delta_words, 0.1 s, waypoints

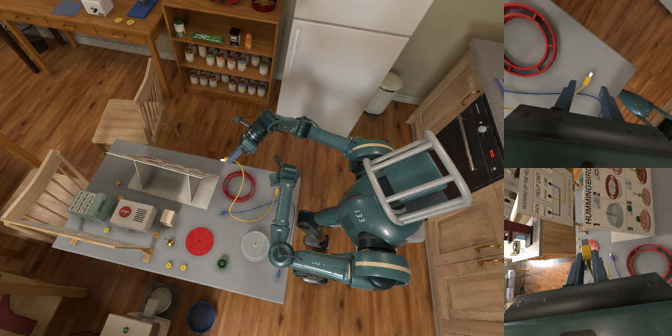R -53 821 487, -66 63 -42, 2 57 82, 15. L 164 1039 493, -4 97 24, 99 0 16, 44. Base. Camera 1151, 3 88 48, 100 -4 0

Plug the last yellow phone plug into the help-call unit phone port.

R up 1 near 1 cw 1 close 15 L down 37 away 5 tipaway 1 ccw 3 tipright 2 B500500500
